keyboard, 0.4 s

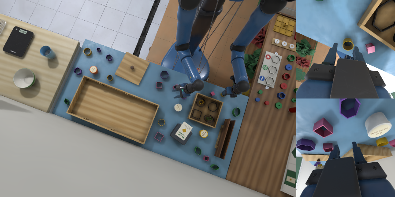R 205 1291 228, -52 85 -10, 19 0 -98, 41. L 600 1312 236, 0 100 -1, -100 0 2, 49. Base. Camera 1371, 0 99 15, 100 0 0

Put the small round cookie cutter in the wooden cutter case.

R> a69 f2 w46 k2 e16 l6 L> a7 f5 w2 i1 e1
